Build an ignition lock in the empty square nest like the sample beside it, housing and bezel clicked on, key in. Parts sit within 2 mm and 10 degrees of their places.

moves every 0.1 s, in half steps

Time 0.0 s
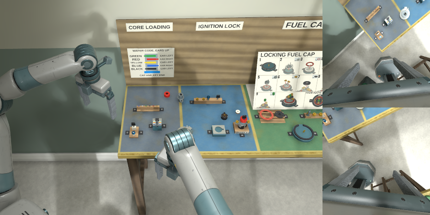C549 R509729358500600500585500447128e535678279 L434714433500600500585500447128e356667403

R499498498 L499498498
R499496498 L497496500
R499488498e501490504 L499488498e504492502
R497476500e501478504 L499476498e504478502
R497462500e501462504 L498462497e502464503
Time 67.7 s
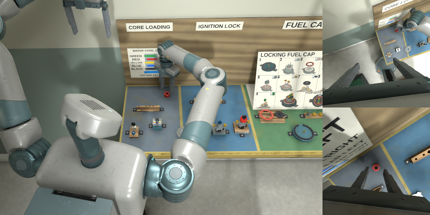C549 R501771518500600500577500436054e546691446 L427661486500600500598500482128e366614431

hold
R500502497
R502512499
R502524499
R502536499
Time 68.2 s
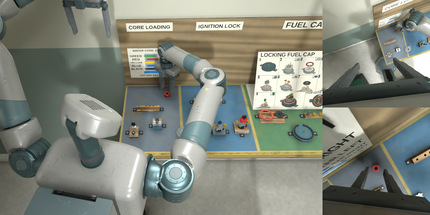C549 R501773518500600500577500436054e546692447 L427661486500600500598500482128e366614431

R500542500
R500544497
R500538497
R500526497
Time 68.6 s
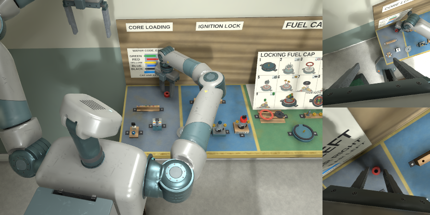C549 R501780518500600500577500436054e545696447 L427661486500600500598500482128e366614431

R500514497
hold
hold
R499500498500500500460
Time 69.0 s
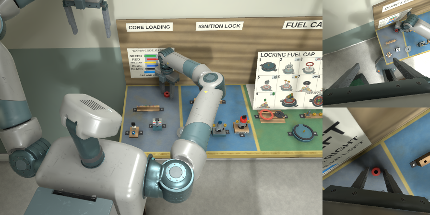C549 R501782518500600500577500436051e545697447 L427661486500600500598500482128e366614431

R499498498500500500460
R499498498500500500464
R500498497
R500496497
R500488497
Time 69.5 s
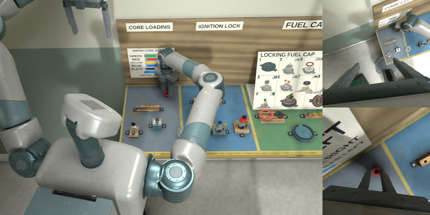C549 R501782518500600500577499436031e545697447 L427661486500600500598500482128e366614431

R500478497
R505464494500502500500
R514454485500508500500
R530442470500514500500
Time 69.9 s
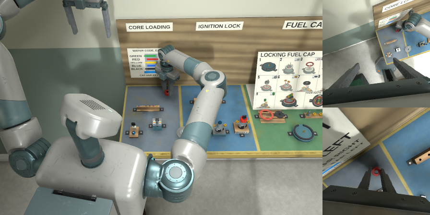C549 R502776517500600500575499434031e547695446 L427661487500600500598500482128e366614431

R548436454500522500500
R565434436500526500500e580452457
R578436424500530500500e593452444
R584442416498532501500e597458436
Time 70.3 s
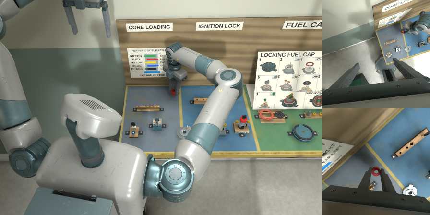C549 R512766507501600501565500424031e559687440 L427661486500600500598500482128e365614431

R588448411498534501500e599464428
R590454410498534501500e595468423
R591458408497534500500
R591462408497532500500
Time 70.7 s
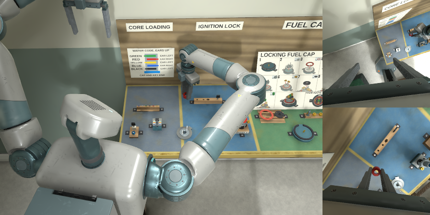C549 R527759493500600500549500413031e576681427 L427661486500600500598500482128e366614431

R591464408497532500500
R593468407498532501500
R593470407500534500500
R593476407500534500500
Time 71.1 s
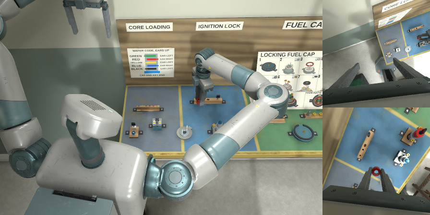C549 R542754478500600501532501405031e590679411 L427661486500600500598500482128e366614431

R593480407499534498500e567500399
R594486406497532500500e562500396
R591492408497532500500
R583504414497532500500
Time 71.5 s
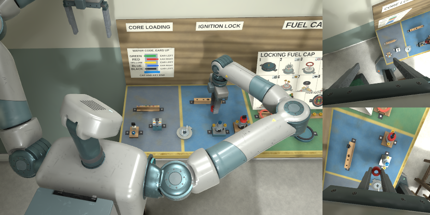C549 R558752464500600500514500401031e601679393 L427661486500600500598500482128e366614431

R572514426499530498500
R552522446499524498500
R532526466500516500500
R514520482
